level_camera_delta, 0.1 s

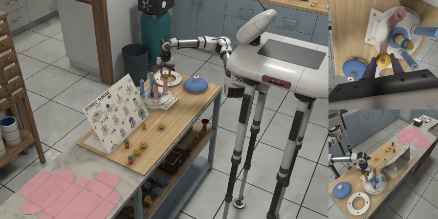R 13 1287 2028, 0 100 0, -100 0 1, 38. Base. Camera 1477, 0 61 79, 100 0 0

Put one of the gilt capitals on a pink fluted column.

R500502500500500500518 B500500500
